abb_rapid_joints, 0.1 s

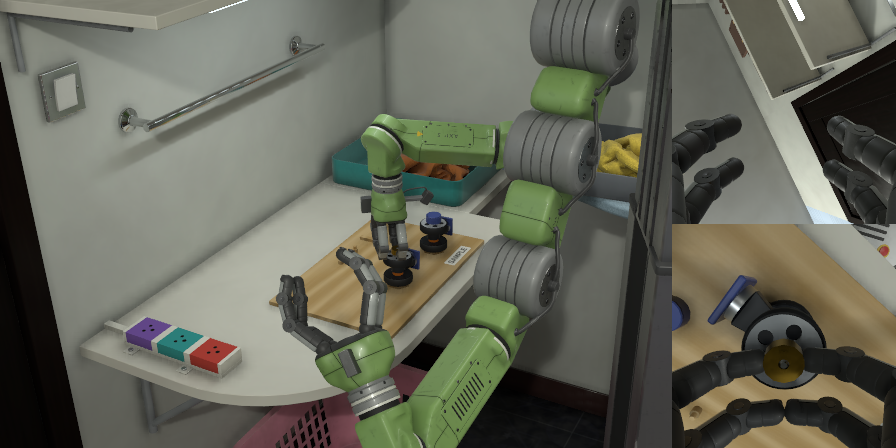R joints -2 -31 49 77 142 116 37, 384 -185 837, 0 0 -100, -27 96 0, 19, tips 18 -17 131, 18 18 131, -18 8 127, -18 -8 127. L joints 60 27 -10 56 -114 158 -24, 409 450 1153, 43 -53 73, 89 11 -45, 61, tips 19 39 147, 18 -39 147, -18 -39 147, -18 39 147. Torso joints 808. Base. Camera 233 1407 1697, 14 -89 -44, -99 -14 -4
T_ROB_R: MoveAbsJ [-1.9,-31.4,48.7,77.2,141.5,116.2,37.4], vmax, fine, tool0;
T_ROB_R: g_MoveTo 19.0;
T_ROB_R: Set_thumb [18.0,-17.2,130.6];
T_ROB_R: Set_index [18.4,17.8,130.6];
T_ROB_R: Set_middle [-18.4,7.5,126.6];
T_ROB_R: Set_ring [-18.4,-7.8,126.6];
T_ROB_L: MoveAbsJ [60.3,27.2,-10.1,56.2,-114.3,158.0,-24.5], vmax, fine, tool0;
T_ROB_L: g_MoveTo 61.3;
T_ROB_L: Set_thumb [18.8,38.5,146.6];
T_ROB_L: Set_index [18.4,-38.8,146.7];
T_ROB_L: Set_middle [-18.4,-38.8,146.7];
T_ROB_L: Set_ring [-18.4,39.0,146.6];
Set_torso [807.5];
Set_base [0.0,0.0,0.0];

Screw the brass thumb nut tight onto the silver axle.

T_ROB_R: MoveAbsJ [0.0,-29.6,45.1,79.9,140.8,117.5,64.8], vmax, fine, tool0;
T_ROB_R: g_MoveTo 4.6;
T_ROB_R: Set_thumb [18.0,-12.2,128.6];
T_ROB_R: Set_index [17.4,8.8,126.6];
T_ROB_R: Set_middle [-18.4,8.5,127.6];
T_ROB_R: Set_ring [-18.4,-8.8,127.6];
T_ROB_L: g_MoveTo 61.8;
T_ROB_L: Set_thumb [18.8,38.7,146.6];
T_ROB_L: Set_index [18.4,-38.6,146.7];
T_ROB_L: Set_middle [-18.4,-39.4,146.7];
T_ROB_L: Set_ring [-18.4,39.5,146.6];
Set_base [-0.1,0.1,0.0];
